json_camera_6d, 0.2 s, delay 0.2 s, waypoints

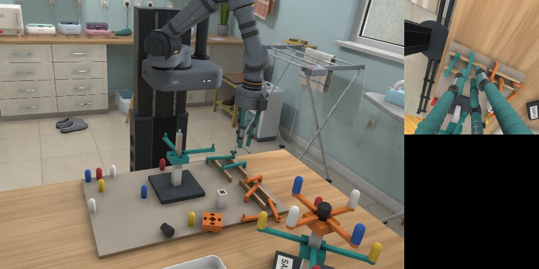R 143 27 1186, -10 90 42, 99 8 6, 26. Base. Camera 1467, 9 -90 -43
{"arm": {"position": [0.143, 0.027, 1.186], "rotation": [-0.016, -0.419, 0.908, 0.995, 0.085, 0.056], "gripper": 0.026}, "base": [0.000, 0.000, 0.000]}

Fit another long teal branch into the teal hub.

{"arm": {"position": [0.148, 0.068, 1.212], "rotation": [-0.037, -0.426, 0.904, 0.995, 0.068, 0.073], "gripper": 0.026}, "base": [0.000, 0.000, 0.000]}
